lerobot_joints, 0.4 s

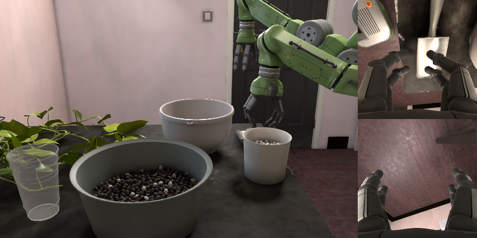R joints 64 14 95 9 105 165 -4, 291 -625 1081, 0 0 -100, 71 71 0, 126, tips 18 -74 147, 18 74 147, -18 74 147, -18 -74 147. L joints -52 27 42 46 118 145 -27, 440 -230 968, 10 -1 -100, 94 -33 9, 33, tips 18 25 147, 18 -24 147, -18 -24 146, -18 24 146. Torso joints 710. Camera 966 626 1318, -27 -91 -32, -95 30 -2
{"right_j1.pos": 63.9, "right_j2.pos": 13.7, "right_j3.pos": 95.2, "right_j4.pos": 9.4, "right_j5.pos": 105.4, "right_j6.pos": 164.5, "right_j7.pos": -3.8, "right_grip.pos": 100, "right_thumb_x.pos": 18.4, "right_thumb_y.pos": -73.8, "right_thumb_z.pos": 146.7, "right_index_x.pos": 18.4, "right_index_y.pos": 73.6, "right_index_z.pos": 146.7, "right_middle_x.pos": -18.4, "right_middle_y.pos": 73.6, "right_middle_z.pos": 146.7, "right_ring_x.pos": -18.4, "right_ring_y.pos": -73.7, "right_ring_z.pos": 146.7, "left_j1.pos": -51.7, "left_j2.pos": 27.2, "left_j3.pos": 42.2, "left_j4.pos": 46.0, "left_j5.pos": 118.1, "left_j6.pos": 144.9, "left_j7.pos": -27.1, "left_grip.pos": 26, "left_thumb_x.pos": 18.4, "left_thumb_y.pos": 24.6, "left_thumb_z.pos": 146.7, "left_index_x.pos": 18.4, "left_index_y.pos": -24.3, "left_index_z.pos": 146.5, "left_middle_x.pos": -18.4, "left_middle_y.pos": -23.6, "left_middle_z.pos": 146.3, "left_ring_x.pos": -18.4, "left_ring_y.pos": 23.6, "left_ring_z.pos": 146.2, "t1.pos": 710.4}

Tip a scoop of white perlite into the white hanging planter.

{"right_j1.pos": 63.9, "right_j2.pos": 13.7, "right_j3.pos": 95.2, "right_j4.pos": 9.3, "right_j5.pos": 105.4, "right_j6.pos": 164.5, "right_j7.pos": -3.8, "right_grip.pos": 100, "right_thumb_x.pos": 18.4, "right_thumb_y.pos": -73.8, "right_thumb_z.pos": 146.7, "right_index_x.pos": 18.4, "right_index_y.pos": 73.6, "right_index_z.pos": 146.7, "right_middle_x.pos": -18.4, "right_middle_y.pos": 73.6, "right_middle_z.pos": 146.7, "right_ring_x.pos": -18.4, "right_ring_y.pos": -73.6, "right_ring_z.pos": 146.7, "left_j1.pos": -53.1, "left_j2.pos": 15.8, "left_j3.pos": 50.7, "left_j4.pos": 54.7, "left_j5.pos": 109.8, "left_j6.pos": 143.0, "left_j7.pos": -28.1, "left_grip.pos": 27, "left_thumb_x.pos": 18.4, "left_thumb_y.pos": 24.7, "left_thumb_z.pos": 146.6, "left_index_x.pos": 18.4, "left_index_y.pos": -24.4, "left_index_z.pos": 146.4, "left_middle_x.pos": -18.4, "left_middle_y.pos": -24.0, "left_middle_z.pos": 146.1, "left_ring_x.pos": -18.4, "left_ring_y.pos": 25.1, "left_ring_z.pos": 146.2, "t1.pos": 710.4}
